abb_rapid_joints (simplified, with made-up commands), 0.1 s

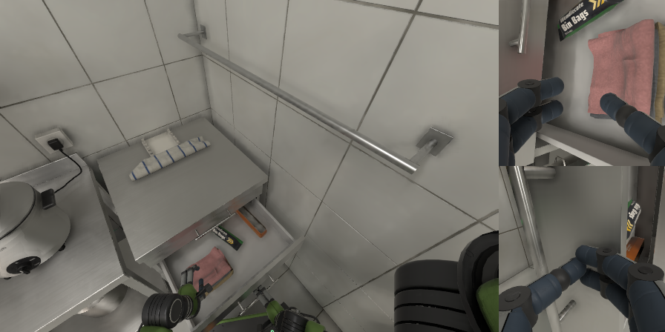R joints -56 -39 106 -10 -51 33, 264 -70 73, 74 41 -53, 46 26 85, 0, tips 0 -5 144, 12 3 146, -12 4 146. L joints -12 -39 128 16 -76 22, 328 150 173, 74 -8 -67, -65 -37 -67, 32, tips 0 25 145, 12 -24 146, -12 -24 146. Torso joints 578. Base. Head -8 48. Camera 108 -11 995, 66 -9 -74, -14 -99 0
T_ROB_R: MoveAbsJ [-56.4,-39.2,106.3,-10.5,-51.4,32.7], v10, fine, tool0;
T_ROB_R: g_MoveTo 0.0;
T_ROB_R: Set_thumb [0.0,-4.8,144.4];
T_ROB_R: Set_index [11.5,3.4,146.3];
T_ROB_R: Set_middle [-11.5,4.5,145.6];
T_ROB_L: MoveAbsJ [-11.6,-39.4,127.5,15.8,-76.5,22.0], v10, fine, tool0;
T_ROB_L: g_MoveTo 32.0;
T_ROB_L: Set_thumb [0.0,25.0,145.1];
T_ROB_L: Set_index [11.5,-24.1,146.3];
T_ROB_L: Set_middle [-11.5,-24.0,146.4];
Set_torso [578.0];
Set_base [0.0,0.0,0.0];
Set_head [-8.0,48.0];

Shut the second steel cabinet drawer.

T_ROB_R: MoveAbsJ [-55.4,-38.9,106.2,-10.1,-51.5,31.5], v40, fine, tool0;
T_ROB_R: Set_thumb [0.0,-3.1,143.8];
T_ROB_R: Set_index [11.5,1.3,145.8];
T_ROB_R: Set_middle [-11.5,4.1,146.0];
T_ROB_L: g_MoveTo 32.1;
T_ROB_L: Set_thumb [0.0,25.0,145.2];
T_ROB_L: Set_index [11.5,-24.2,146.3];
Set_head [-8.1,48.0];
